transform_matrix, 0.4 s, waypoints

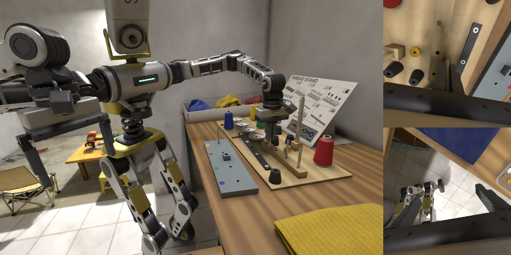R 310 -347 1037, 0 0 -100, 0 -100 0, 110. L 506 238 894, 0 0 -100, -71 -71 0, 7. Base. Camera 681 -445 1208, -60 72 -35, 79 61 -9
right matrix: 1.000 0.000 0.000 0.310 0.000 -1.000 0.000 -0.347 0.000 0.000 -1.000 1.037; gripper: 0.110
left matrix: 0.708 -0.706 0.002 0.506 -0.706 -0.708 0.000 0.238 0.001 -0.001 -1.000 0.894; gripper: 0.007
base: 0.000 0.000 0.000

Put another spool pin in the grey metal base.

left matrix: 0.687 -0.727 -0.002 0.390 -0.727 -0.687 -0.001 0.181 -0.001 0.002 -1.000 0.883; gripper: 0.000
